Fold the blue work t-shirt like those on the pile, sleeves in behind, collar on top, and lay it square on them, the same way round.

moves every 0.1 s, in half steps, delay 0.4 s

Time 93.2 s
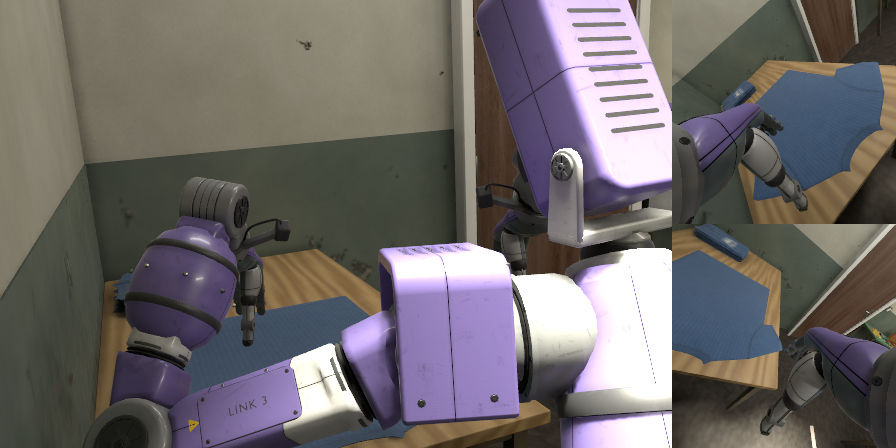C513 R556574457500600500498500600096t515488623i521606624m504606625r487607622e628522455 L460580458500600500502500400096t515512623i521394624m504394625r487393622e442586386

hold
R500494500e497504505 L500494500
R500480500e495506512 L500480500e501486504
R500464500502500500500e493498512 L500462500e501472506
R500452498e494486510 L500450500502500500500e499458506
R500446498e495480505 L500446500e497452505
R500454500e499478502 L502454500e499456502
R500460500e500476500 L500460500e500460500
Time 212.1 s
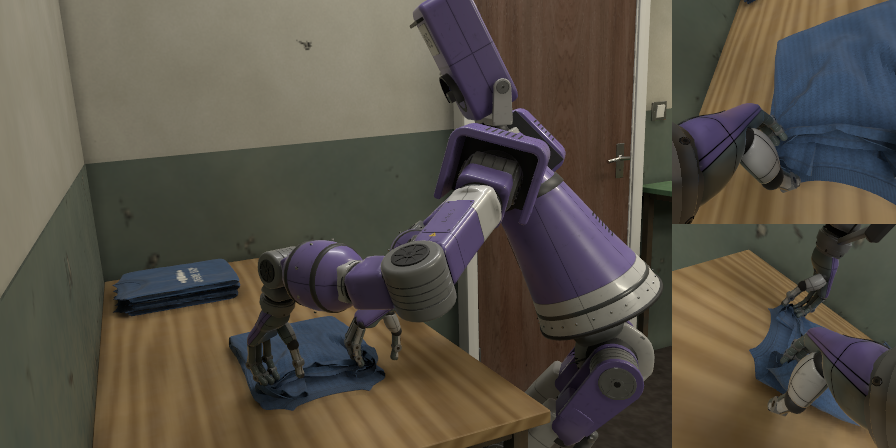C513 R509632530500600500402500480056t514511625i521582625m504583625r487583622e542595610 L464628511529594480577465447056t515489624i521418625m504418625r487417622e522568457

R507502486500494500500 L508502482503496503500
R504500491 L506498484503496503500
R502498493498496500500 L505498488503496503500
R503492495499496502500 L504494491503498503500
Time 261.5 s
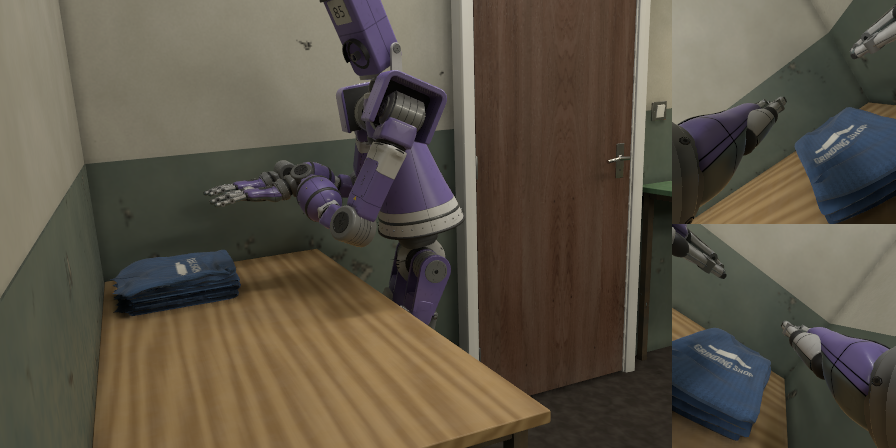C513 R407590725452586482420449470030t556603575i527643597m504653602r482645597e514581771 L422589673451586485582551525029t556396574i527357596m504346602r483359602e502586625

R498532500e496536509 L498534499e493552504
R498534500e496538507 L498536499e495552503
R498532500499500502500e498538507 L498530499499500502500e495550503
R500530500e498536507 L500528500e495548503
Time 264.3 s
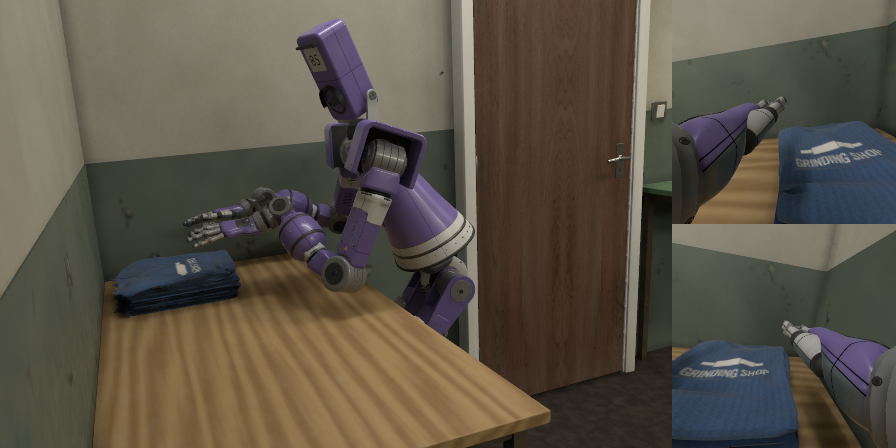C513 R389607719467578446408462501030t556604575i527643597m504653602r482645597e492607770 L402605666441578521572539557029t556396574i527357596m504346602r483359602e493615621

R457502486472508486500 L455500482532494507500e491490488
R458504488472508484500 L456502482532494507500e496500501
R458502488472506486500 L456502482531494507500e496500507
R458502488472506486500 L455502482531494507500e489494498
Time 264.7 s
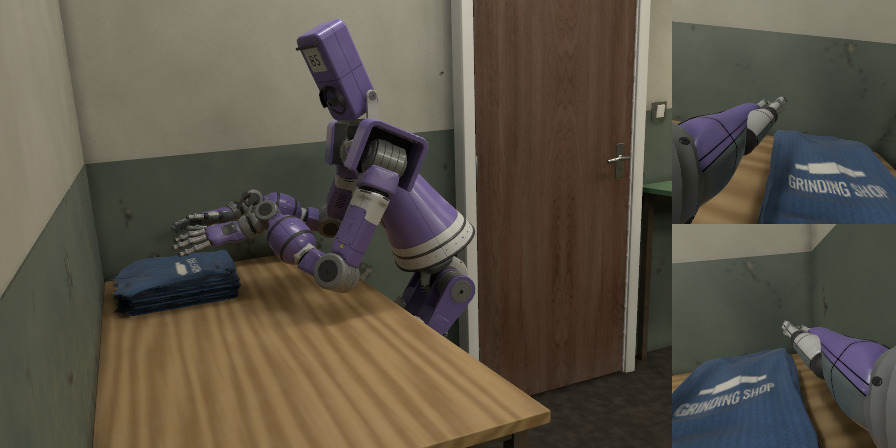C513 R379606715473567431404475513030t556604575i527643597m504653602r482645597e483609763 L392604662436567537568526569029t556396574i527357596m504346602r483359602e489611614

R459504485474508486500 L456502482530494505500e484488492
R459508485476508487500 L459508483528494506500e487492497
R462510487477506489500 L459510485526494506500e487492499
R464514488477506489500 L461514485526494504500e485490497
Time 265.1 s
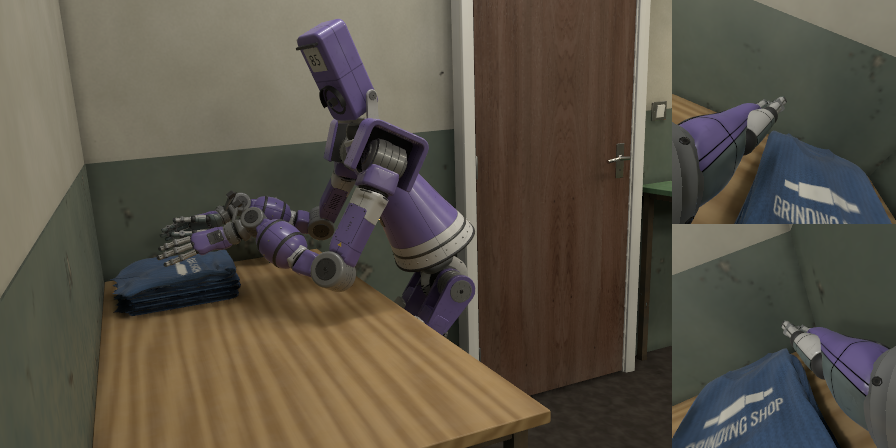C513 R369606711477551418403491522030t556604575i527643597m504654602r482645597e473608755 L381604658430551550563509577029t556396574i527357596m504346602r482359602e486609613

R464518488477506489500 L461516485524494505500e489492505
R466522488481506488500 L464518486522496505500e491498514
R467522490481504490500 L466522488522496505500e492500518
R471522491484504492500 L471522489519496504500
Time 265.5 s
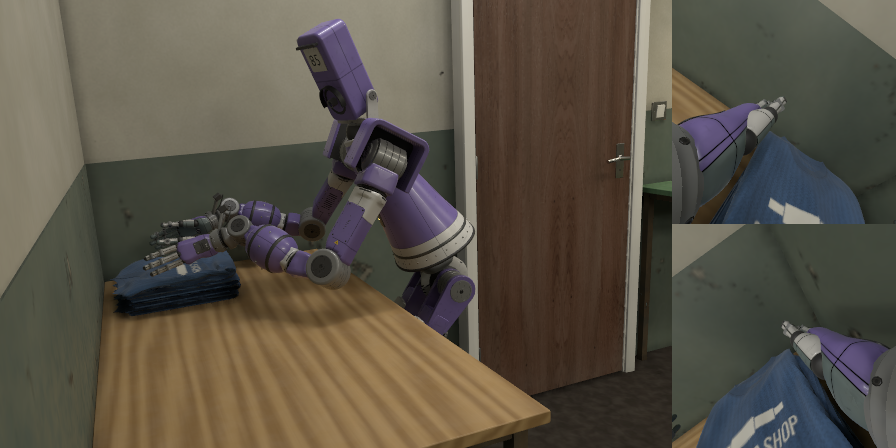C513 R361607708477539411404504526030t556604575i527643597m504653602r482645597e468607750 L372605655427538556559496580029t556396574i527357596m504346602r482359602e484608612

R473522490486504491500 L471518489517496502500
R475522490486504493500 L473518490515496503500
R478516493488504495500 L477516491513496503500
R482514494490504494500 L482514494511496502500
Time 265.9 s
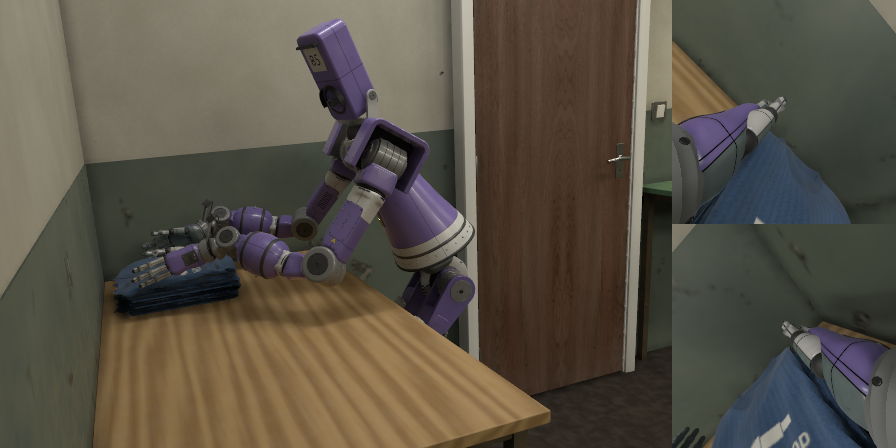C513 R354611705477526406405517528030t556604575i527643597m504654602r482645597e462605744 L364609652424526559557484581029t556396574i527357596m504346602r482359602e481607614

R489508498 L489506497506498501500
hold
R500500500500500500500
hold
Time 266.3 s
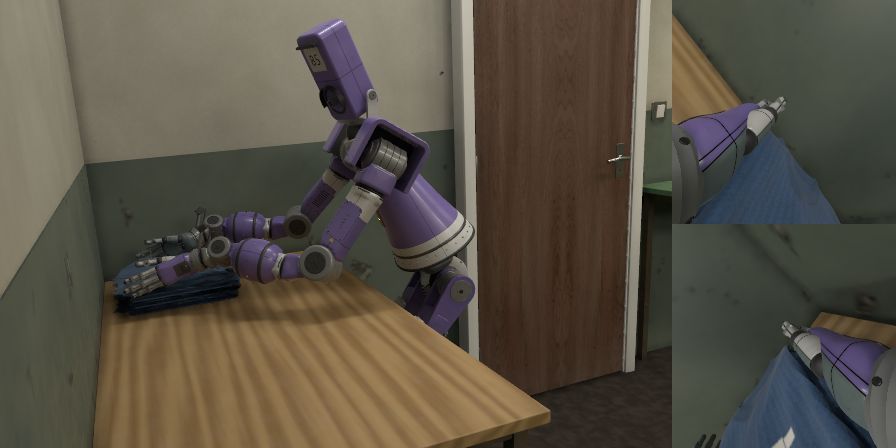C513 R348615703476517404407525528030t556604575i527643597m504653602r482645597e457602739 L358612650422517560555475580029t556396574i527357596m504346602r482359602e479606619

R502502500
R501504498 L499502502
R503508495500498500500 L499500504500502500500
R505508495500494500500 L499498506500504500500
R505508495500494500500 L500500508500504500500
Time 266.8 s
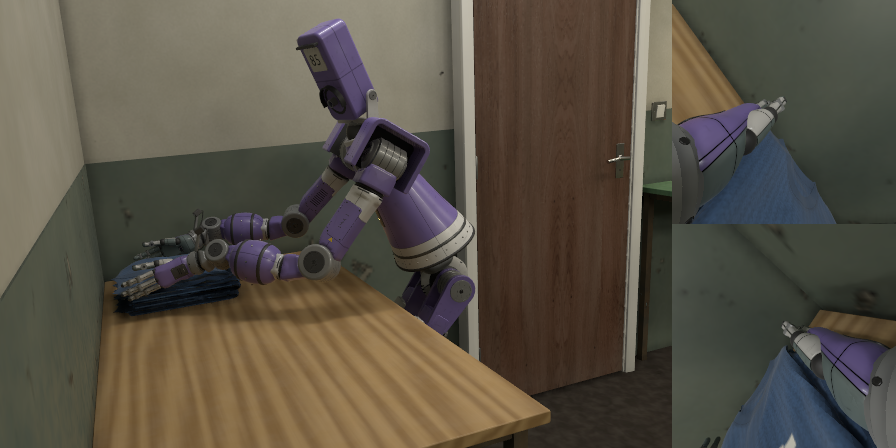C513 R347616703475515404408527528030t556604575i527643597m504653602r482645597e456601738 L357613649421515559555473579029t556396574i527357596m504346602r482359602e479606620

R505506495500494500500 L500500510500504500500
R506504492500492500500 L498500511500506500500
R506502492500492500500 L498500509
R506500492500494500500 L498500509500504500500
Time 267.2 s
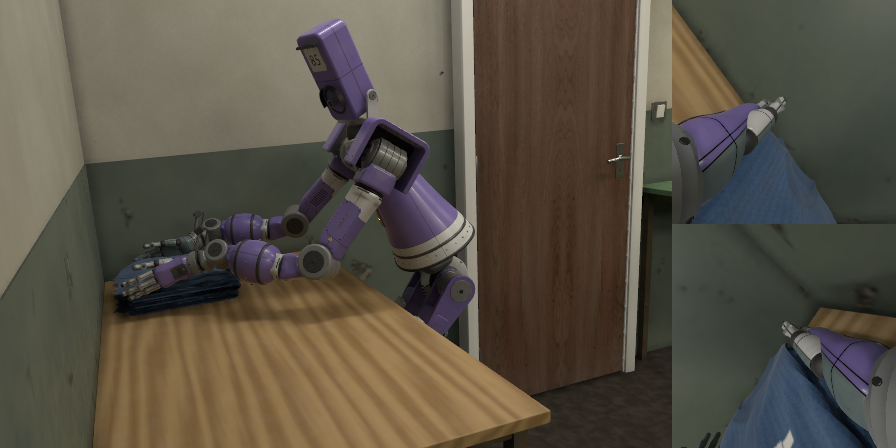C513 R347617702477515404407527526030t556604575i527643597m504653602r482645597e456601738 L356613650422515561556473579029t556396574i527357596m504346602r482359602e478606620

R506500492500494500500 L500498510500504500500
R508500492500492500500 L500498508500504500500
R506500492500494500500 L499500506500504500500
R505500495500494500500 L499500504500504500500
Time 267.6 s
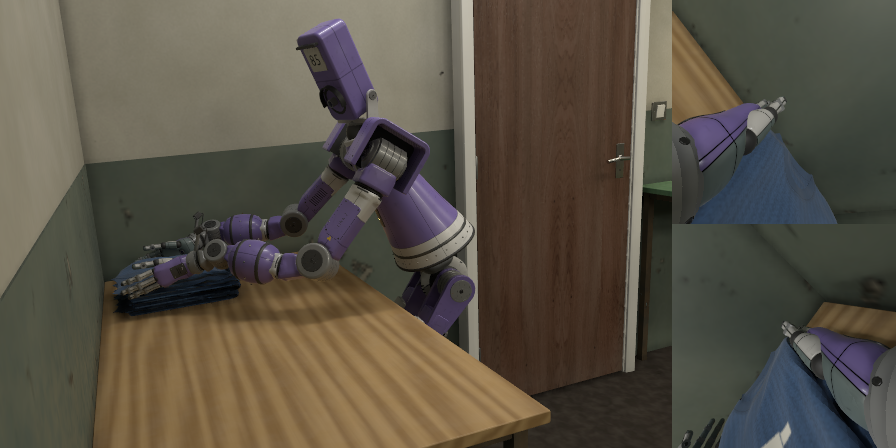C513 R349618700482515403406527521030t556604575i527643597m504653602r482645597e455600738 L356613653424515563558473577029t556396574i527357596m504346602r482359602e477605620

L499500504
R500500500
hold
Lr500497496
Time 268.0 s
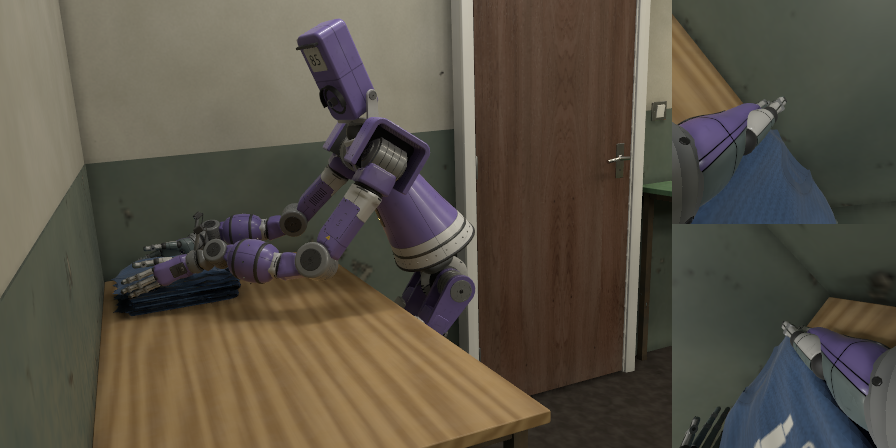C513 R350618699487515402405527517030t556604575i527643597m504653602r482645597e455600738 L356613655426515565561473575029t556396574i527357596m504346602r483358602e477605619

L500500498
R497500503500502498500 L501500496500498500500
R495500505500506498500 L502498491502496501500
R494498510498508500500 L503498489502494501500
R496496509498508500500 L503496489500494500500
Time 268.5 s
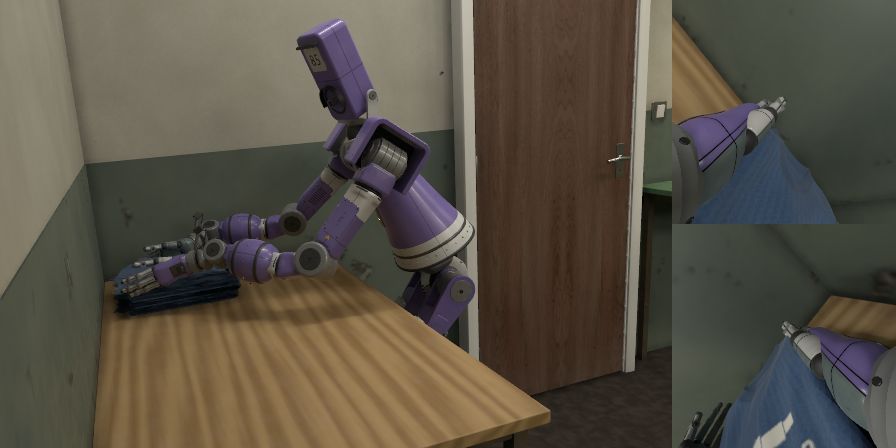C513 R351618698489515402405527515030t556604575i527643597m504654602r483645597e454600738 L356613655426515566561473574029t556396574i527357596m504346602r483358602e477604619

R496494509500506500500 L503494489500494500500
R496492509500506500500 L503494489500494500500
R496490509500508500500 L504492491500494500500e503502497
R498488509502506501500 L504490493498494499500e501500496
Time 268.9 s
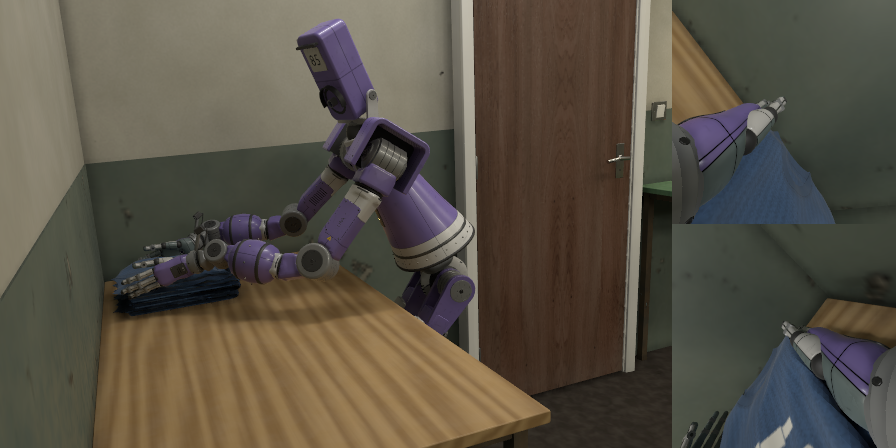C513 R350618700484514402406527519030t556604575i527643597m504653602r483645597e455600738 L356612653424514564559473576029t556396574i527357596m504346602r483358602e478605619

R502484508507504502500 L505484495494496499500e501498494
R504478507509502504500 L508478498489498498500
R508470506514500509500 L515472501483502498500
R514464507522498513500 L520466506476504495500
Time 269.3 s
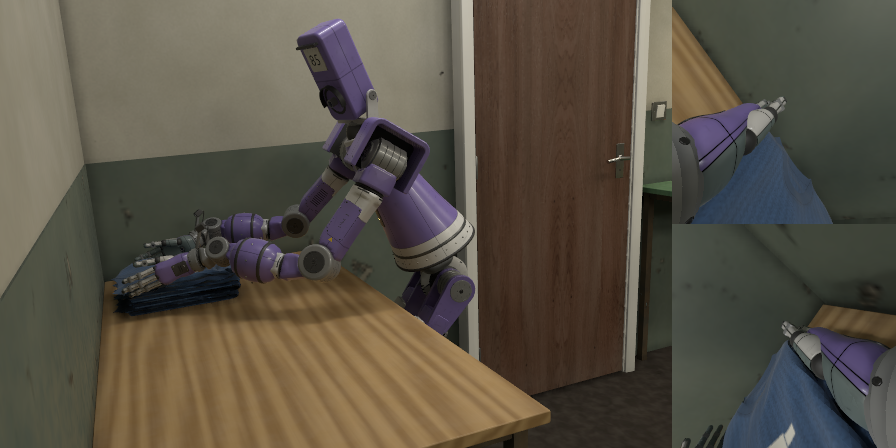C513 R349616702479514403407527524030t556604575i527643597m504653602r482645597e456601738 L357611651421514560555473579029t556396574i527357596m504346602r483358602e479606619

R520460507527494516500 L525464508470506495500
R523458509531492517500 L527462510466508494500
R523466509528494516500 L527472508466508494500
R521472509529494518500 L529478509466506496500e493486471
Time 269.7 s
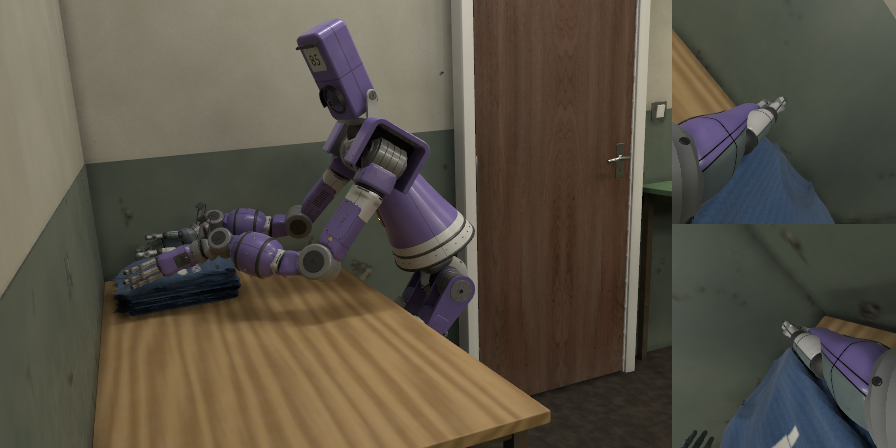C513 R350611703477522405406520527030t556604575i527643597m504653602r482645597e458603741 L360606650421521558555480581029t556396574i527357596m504346602r483358602e479605617

R523480511529494518500 L529484509466506496500
R523482511528494516500 L529488509466506496500
R525484510528494516500 L531490509468506493500
R525486510528494516500 L531492509468506493500
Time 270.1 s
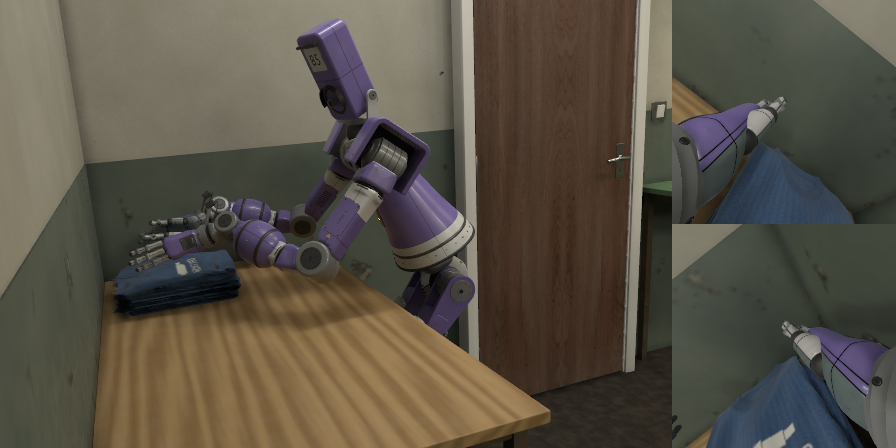C513 R355603706477540411403502526030t556604575i527643597m504653602r482645597e461603747 L366599652426539554558499581029t556396574i527357596m504346602r483358602e478603611

R527486510528494516500 L531492511468506495500
R528488512528494516500 L531492511468506495500e495488487
R528490512527496516500 L531494511468506495500e493486487
R528492512527496516500 L531494511468506495500e491488490
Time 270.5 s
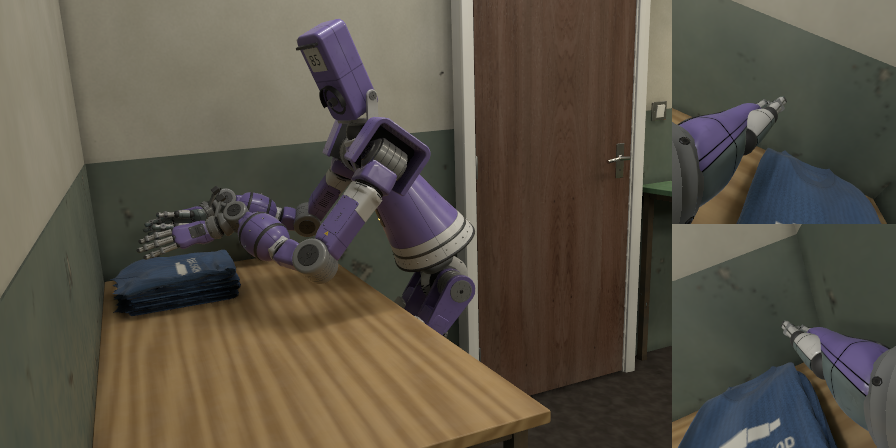C513 R360600708474556421403484520030t556604575i527643597m504653602r482645597e465604753 L373597654430555545562517577029t556396574i527357596m504346602r483358602e477601607

R527492510526494514500 L534496512470504495500e492490494
R527492510526494514500 L532496513470504495500
R527494510524496515500 L531498511470506495500
R527496510524496513500 L529498509472506494500
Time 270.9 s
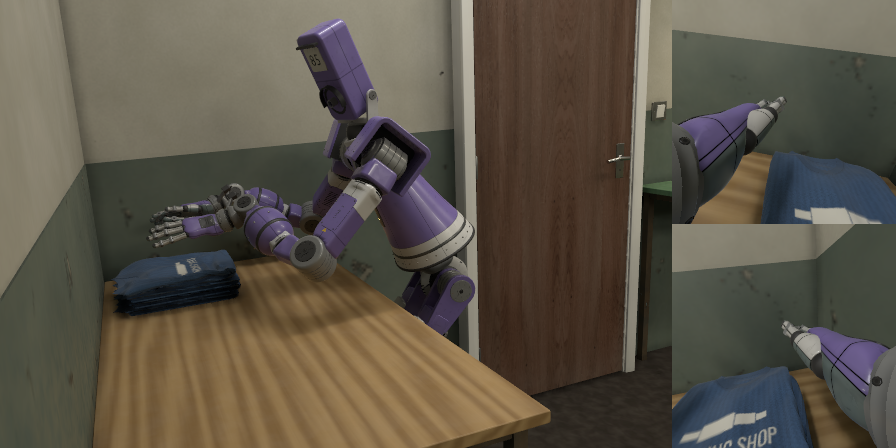C513 R366598711469568434406469512030t556604575i527643597m504653602r482645597e469604759 L380596656433567533566533567029t556396574i527357596m504346602r483358602e476598604

R525496508522496513500 L527498510476504495500
R520498507519496512500 L525498510479502497500
R518500508517498510500 L523500509479502497500
R518500506514498507500 L518500508483504496500
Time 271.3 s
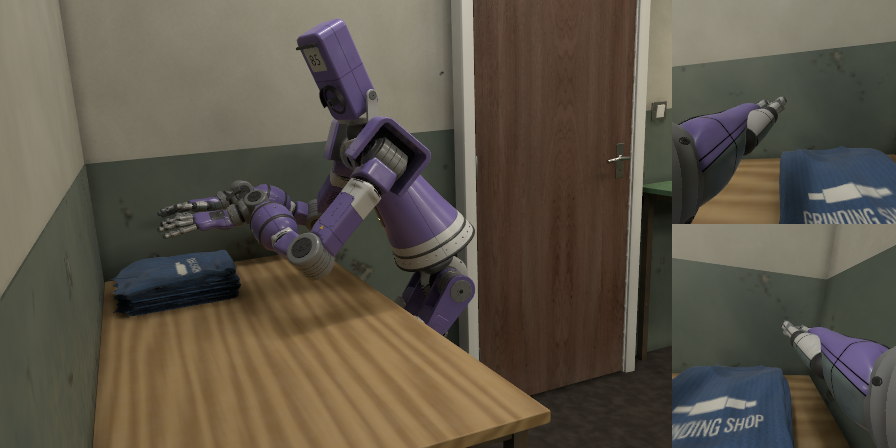C513 R372597714463576447410457501030t556604575i527643597m504653602r482645597e474604764 L387596658437575519570544556029t556396574i527357596m504346602r483358602e474596603

R511498503509498504500 L511500503491502498500
hold
hold
hold
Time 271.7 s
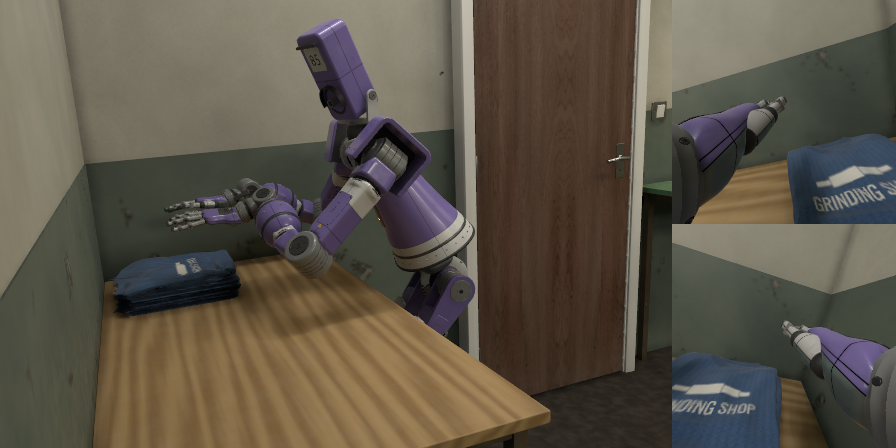C513 R376597716457580457414450493030t556604575i527643597m504653602r482645597e478603768 L393595659439579508572551546029t556396574i527357596m504346602r483358602e473596604

B497500500
B490500500
B480500500
B469500500
B459500500
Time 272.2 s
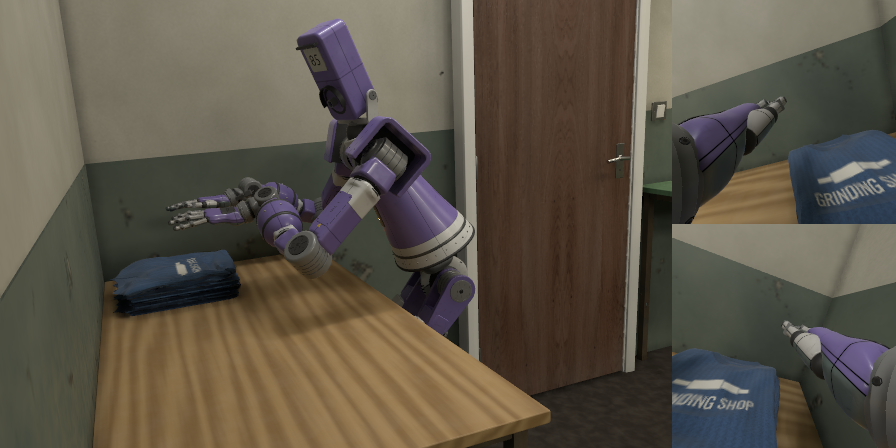C513 R377596717457580459414449491030t556604575i527643597m504654602r482645597e479603769 L394596659440579506573552545029t556396574i527357596m504346602r483358602e473595604

B452500500
B445500500
B439500500
B437500500
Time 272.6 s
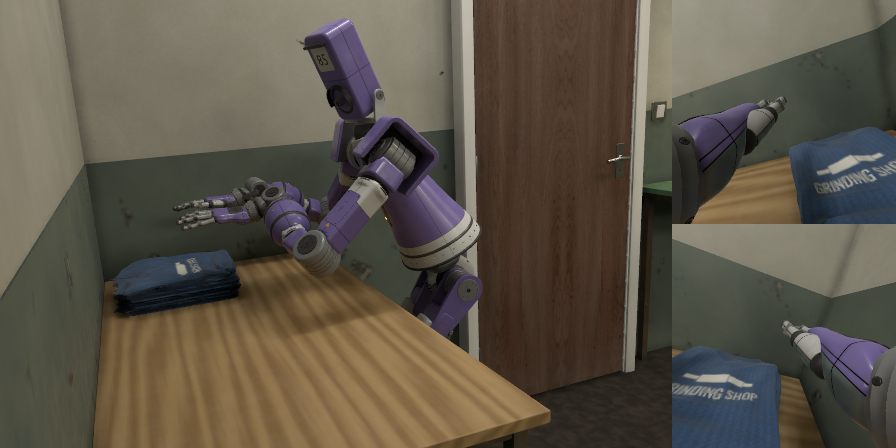C513 R384597718457581459414449491030t556604575i527643597m504653602r482645597e487603771 L401596661440580506573552545029t556396574i527357596m504346602r483358602e481595605

R500500500 B434500500
B434500500
B436500500
B439500501
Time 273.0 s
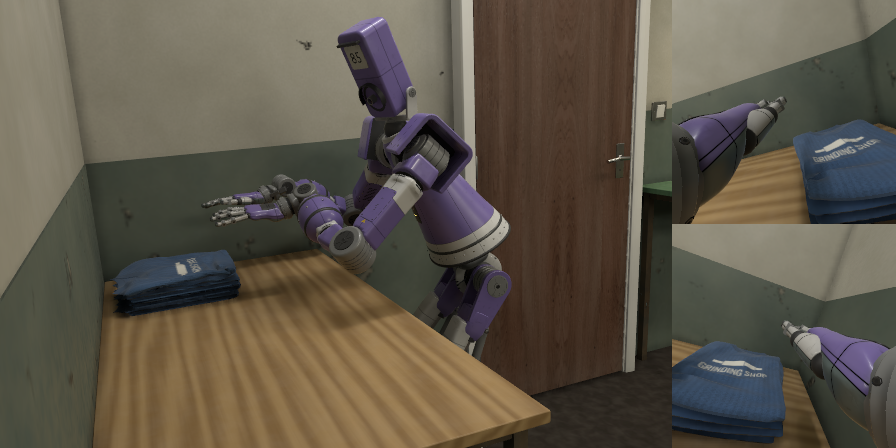C513 R408596722457580459414449491030t556604575i527643597m504653602r482645597e510603775 L425596665440579506573552545029t556396574i527357596m504346602r483358602e504595609

B446500501
B453500500
B461500500
B469500500
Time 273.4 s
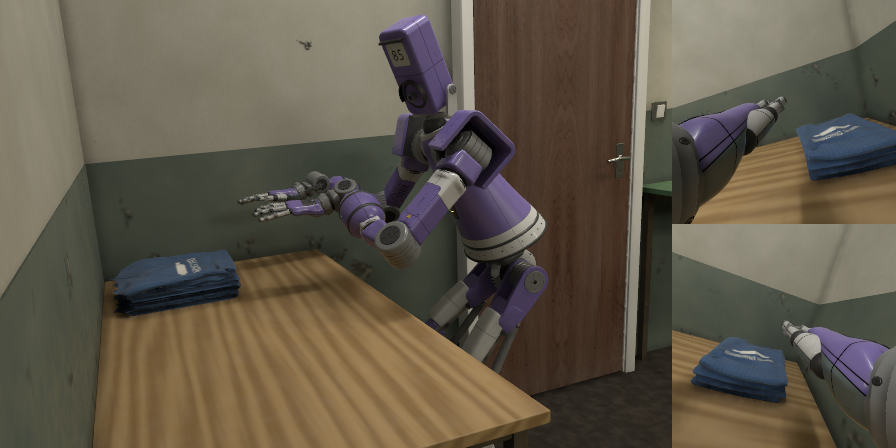C513 R437596727457580459414449491030t556604575i527643597m504653602r482645597e539603780 L454595670439579506573552545029t556396574i527357596m504346602r483358602e533595614

B478500500
B489500500
hold
hold
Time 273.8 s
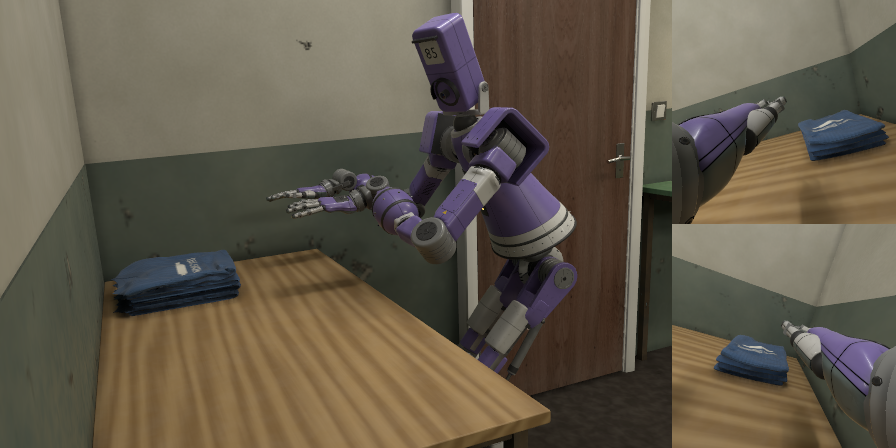C513 R458596731457580459414449491030t556604575i527643597m504654602r482645597e560603783 L475595674439579506573552545029t556396574i527357596m504346602r483358602e554595618

hold
hold
hold
hold
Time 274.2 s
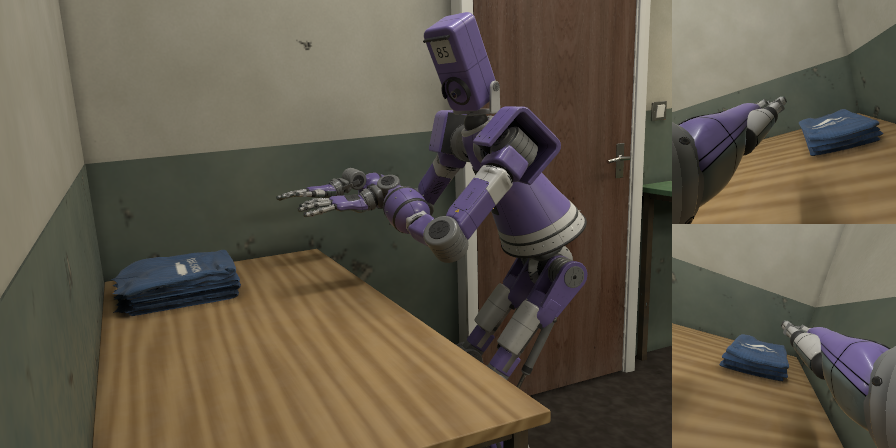C513 R464596732457580459414449491030t556604575i527643597m504653602r482645597e566603785 L481595675439579506573552545029t556396574i527357596m504346602r483358602e560595619

hold
Li500500501r500499498
Lt512510506i499505507m500503504
Lt523536523i497517517m500515513r501503502
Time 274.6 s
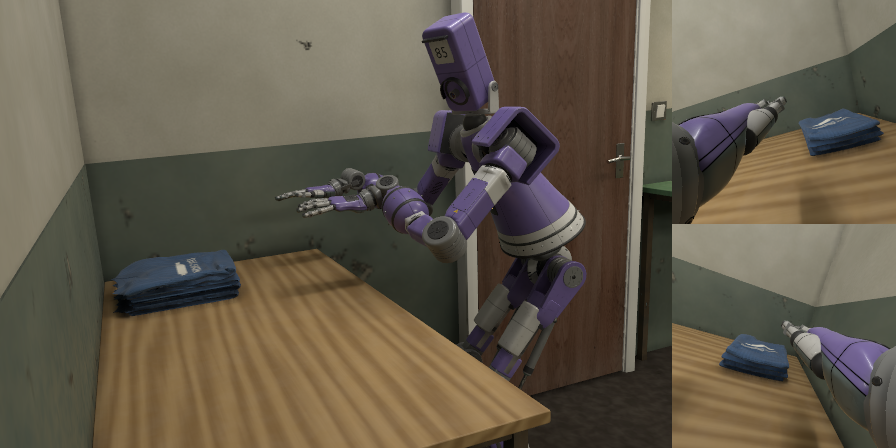C513 R464596732457580459414449491030t556604575i527643597m504653602r482645597e566603785 L481595675439579506573552545029t556396574i527357596m504346602r483358602e560595619

Lt512565540i495527522m500526519r502511508
Lt475586544i496527518m500538518r504525515
Lt445581528i497520511m500529511r503525514
Lt450549511i499512505
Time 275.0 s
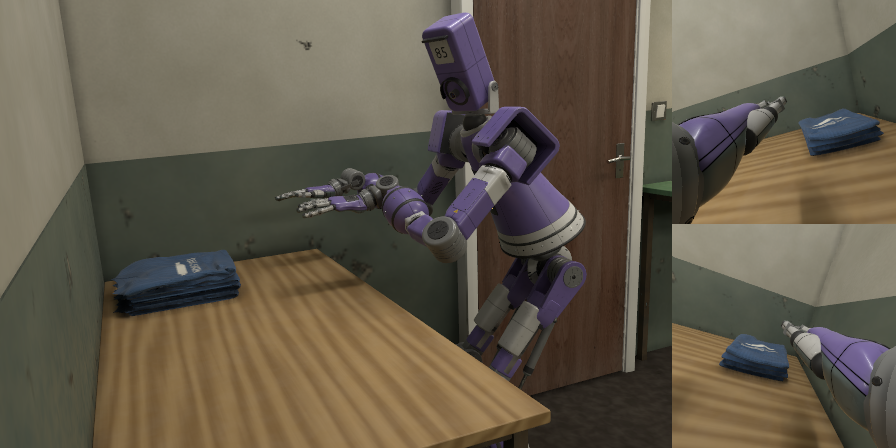C513 R464596732457580459414449491030t556604575i527643597m504653602r482645597e566603785 L481595675439579506573552545031t558398576i527357598m504347602r483360603e560595619

Lt473527498m500508501r501510503
Lt491512497
Lt493506498
hold
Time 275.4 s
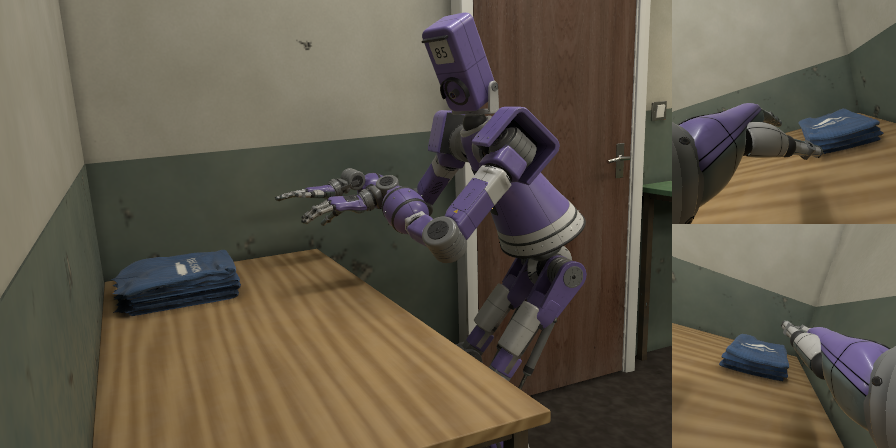C513 R464596732457580459414449491030t556604575i527643597m504653602r482645597e566603785 L481595675439579506573552545091t537495626i522390622m504388625r487386620e560595619

hold
Rt510492504i499496505m500498502r500499501
Rt523468520i497484515m500489510r501494506
Rt514438538i495474521m500474518r502486513
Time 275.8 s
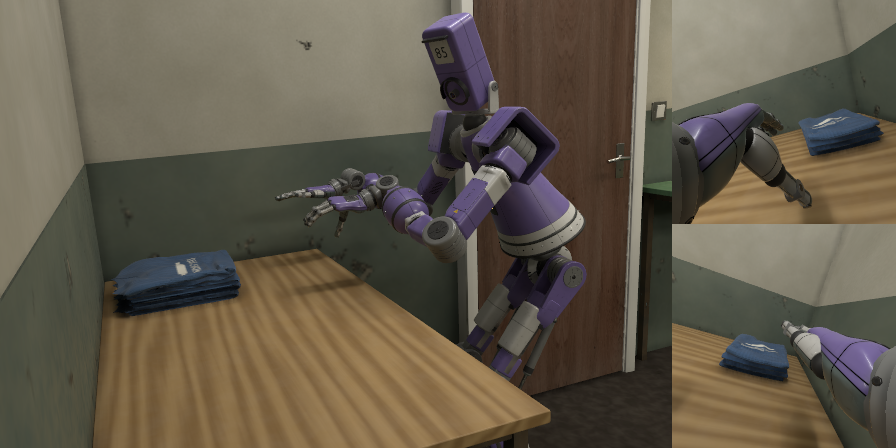C513 R464596732457580459414449491030t556604575i527643597m504653602r482645597e566603785 L481595675440579506573552545096t519512623i521394624m504393626r488393621e560595619

Rt480415545i496474518m500464518r504474519
Rt441414530i497478512m500466512r504472517
Rt450444512m500479505r503480510
Rt467471499r501488505
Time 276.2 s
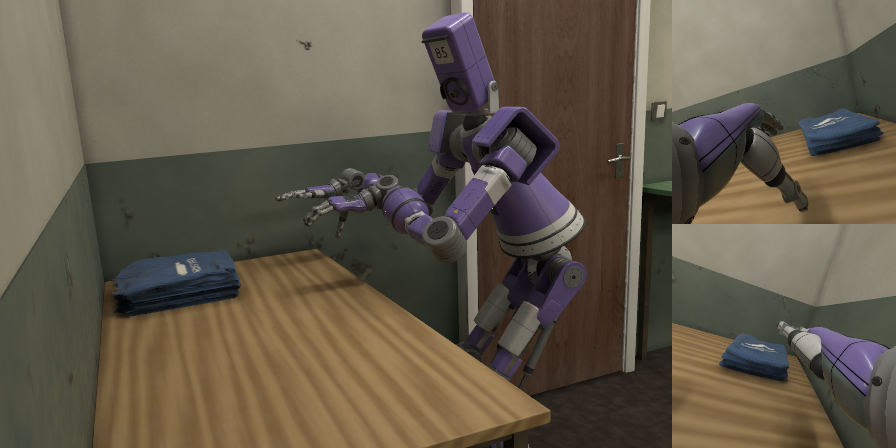C513 R464596732457580459414449491034t567595580i526638604m504650606r483643599e566603785 L481595675440579506573552545096t515512623i521394624m504393626r488393621e560595619

Rt487490497
hold
hold
Rr500499500
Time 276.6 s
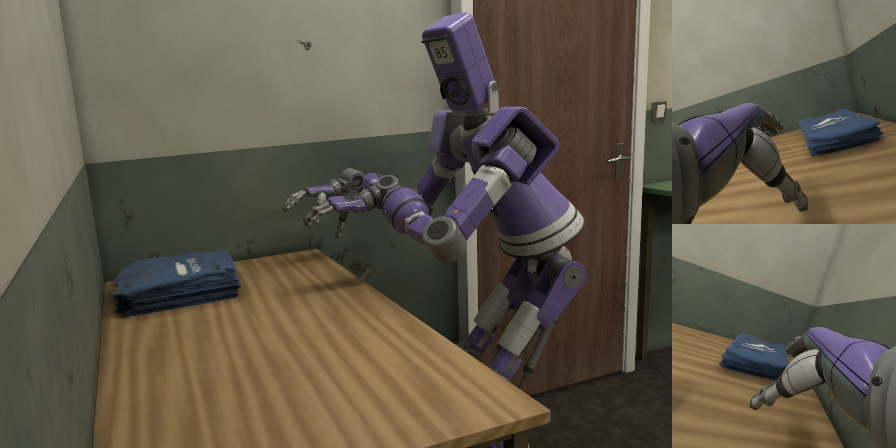C513 R464596732457580459414449491096t528498626i521608623m504609625r487613620e566603785 L481595675440579506573552545096t515512623i521394624m504393626r488393621e560595619

hold
hold
hold
hold
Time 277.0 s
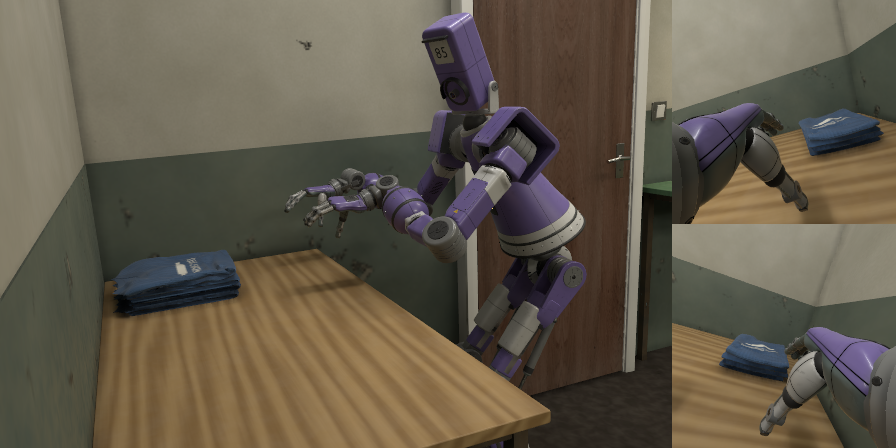C513 R464596732457580459414449491096t515487623i521606624m504607625r487607622e566603785 L481595675439579506573552545096t515512623i521394624m504393626r488393621e560595619

hold
hold
hold
hold
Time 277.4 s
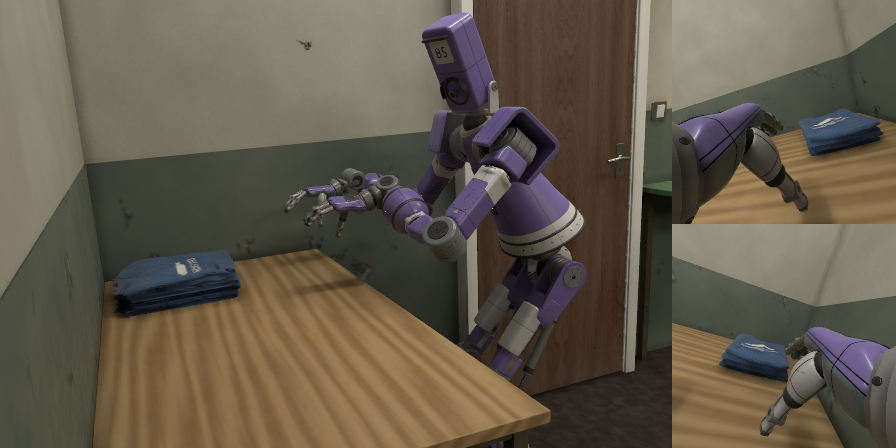C513 R464596732457580459414449491096t515487623i521606624m504607625r487607622e566603785 L481595675439579506573552545096t515512623i521394624m504393626r488393621e560595619

hold
hold
hold
hold
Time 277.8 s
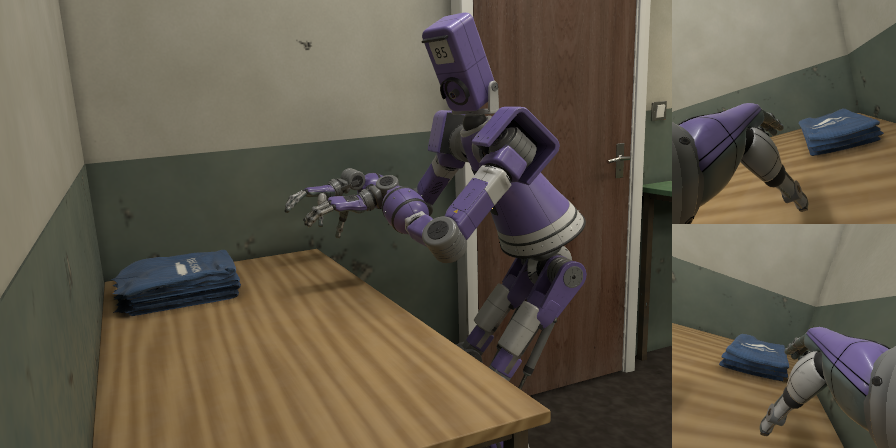C513 R464596732457580459414449491096t515488623i521606624m504607625r487607622e566603785 L481595675439579506573552545096t515512623i521394624m504393626r488393621e560595619

done
